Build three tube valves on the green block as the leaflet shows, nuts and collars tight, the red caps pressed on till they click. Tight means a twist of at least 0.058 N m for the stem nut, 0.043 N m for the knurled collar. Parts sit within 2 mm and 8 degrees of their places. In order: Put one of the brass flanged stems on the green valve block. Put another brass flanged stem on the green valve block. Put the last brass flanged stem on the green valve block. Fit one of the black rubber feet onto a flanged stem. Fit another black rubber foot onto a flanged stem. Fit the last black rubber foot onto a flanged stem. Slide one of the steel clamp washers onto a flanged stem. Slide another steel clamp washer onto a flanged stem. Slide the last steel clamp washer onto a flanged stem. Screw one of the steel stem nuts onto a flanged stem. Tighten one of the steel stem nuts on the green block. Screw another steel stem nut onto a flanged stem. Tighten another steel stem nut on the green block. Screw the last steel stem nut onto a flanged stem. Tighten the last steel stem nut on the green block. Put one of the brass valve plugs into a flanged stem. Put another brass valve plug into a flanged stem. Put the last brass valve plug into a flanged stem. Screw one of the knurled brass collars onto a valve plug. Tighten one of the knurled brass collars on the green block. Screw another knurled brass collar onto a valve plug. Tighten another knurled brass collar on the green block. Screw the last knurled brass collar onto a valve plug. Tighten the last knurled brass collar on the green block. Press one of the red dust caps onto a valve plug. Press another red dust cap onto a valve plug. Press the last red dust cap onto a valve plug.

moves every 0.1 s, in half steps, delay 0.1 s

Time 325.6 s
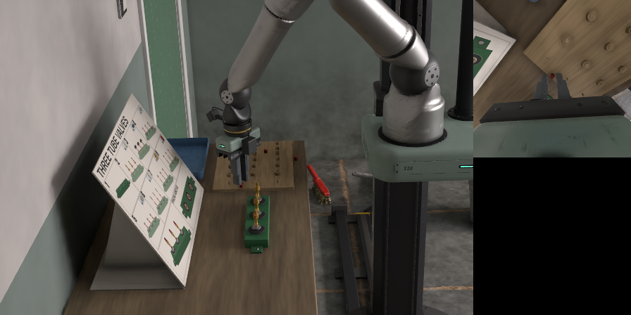C525 R487718683500600500567500575016e536586660

hold
R500502500
hold
R500500500500500500484
hold
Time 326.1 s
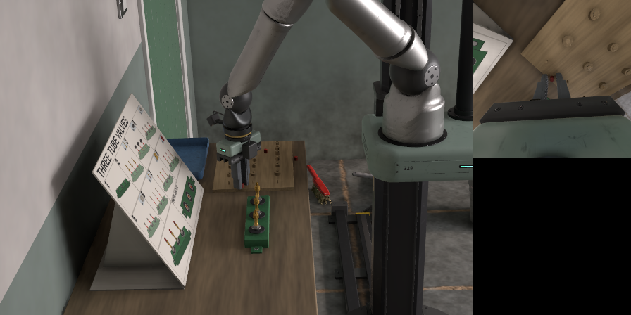C525 R487720683500600500567500575016e534588660

hold
hold
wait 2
R500470500e522484493
R501438494e544468491
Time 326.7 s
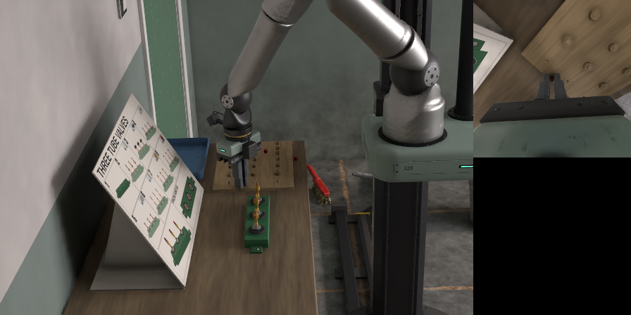C525 R487720683500600500567500575008e534588660

R505428471500494500500e557464486
R507436446500488500500
R510460421500484500500
R512482405500480500500
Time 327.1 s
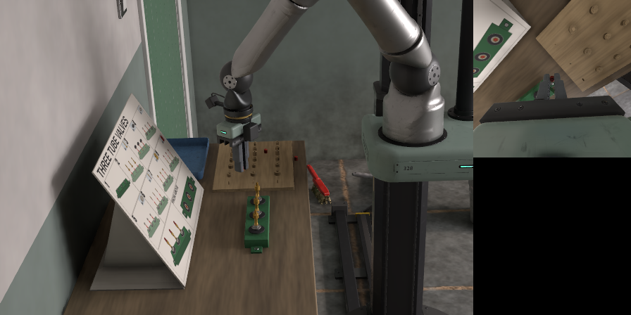C525 R488705675499600500562500579008e546580658

R512492398500478500500
R512492398500480500500
R512492398499480498500
R513492395499478498500
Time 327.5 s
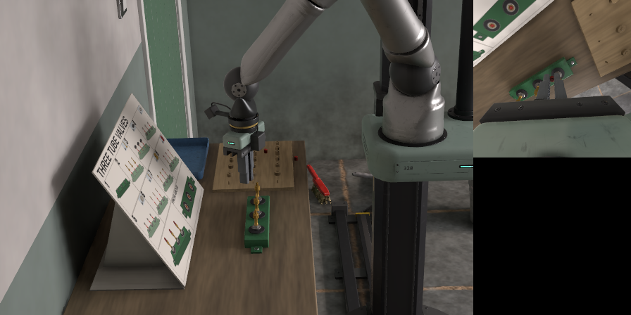C525 R491703652500600500549500587008e554580650

R514492397500478500500
R513492400500480500500
R509494416500484500500
R507496439498488501500
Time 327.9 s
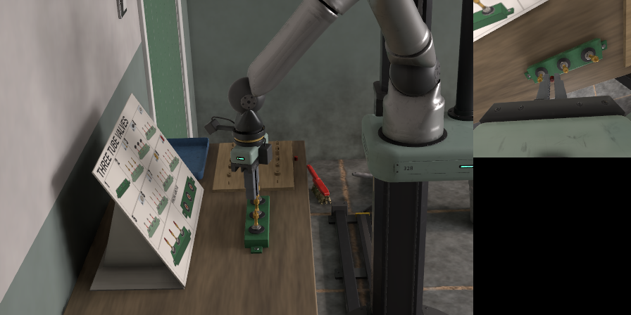C525 R494701630500600500534499594008e560581643

R505498466498492501500
hold
hold
hold
